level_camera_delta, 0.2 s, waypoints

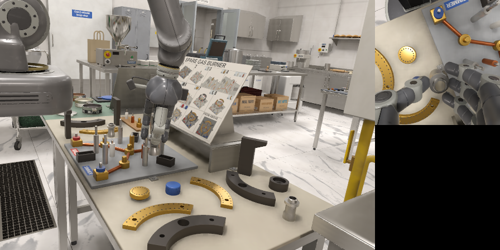R -73 260 794, -14 99 4, -13 -6 99, 30, tips 0 -25 175, 30 20 176, 0 28 178, -30 20 176. Base. Camera 405, 2 27 96, 100 -8 0

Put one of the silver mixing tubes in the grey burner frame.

R457490530500500501485t500507498i500500500m500490497r500500500
